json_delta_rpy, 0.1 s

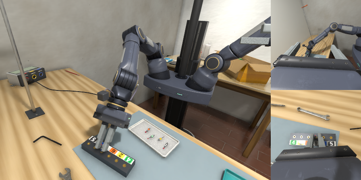R 775 -13 46, 63 10 -77, 15 -99 0, 14. L 456 279 389, 27 -96 -7, -92 -23 -32, 110. Camera 994 224 405, -77 -46 -45, -54 84 7

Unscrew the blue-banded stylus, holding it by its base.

{"right": {"position": {"x": 0.4, "y": 1.2, "z": 0.9}, "rotation": {"roll": -0.1, "pitch": 0.0, "yaw": -9.2}}, "left": {"position": {"x": 0.0, "y": 0.1, "z": 0.0}}}
